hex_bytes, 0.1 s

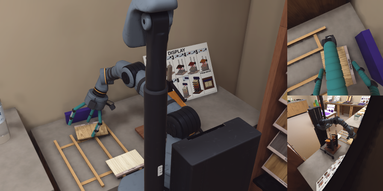R -301 995 1287, -44 89 -15, -70 -23 68, 128. Base. Camera 1037, 0 53 85, 100 0 0

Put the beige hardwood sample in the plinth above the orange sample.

800800800800800800000800800800
